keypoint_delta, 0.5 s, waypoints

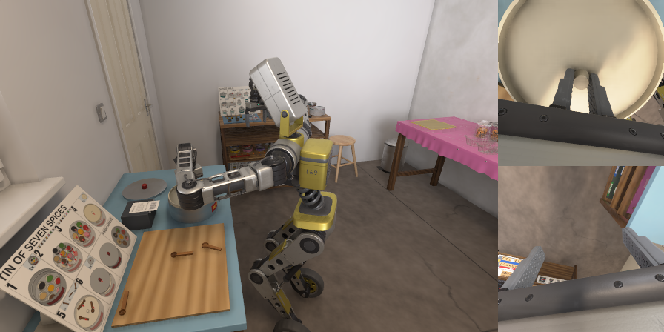R 27 430 1468, 0 100 0, -81 0 -59, 110. L -282 612 1022, -2 100 8, 85 -3 52, 21. Base. Camera 1508, -2 43 90, 100 4 0

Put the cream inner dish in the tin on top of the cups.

R500500500 L500507499483501481518499503 B500500500
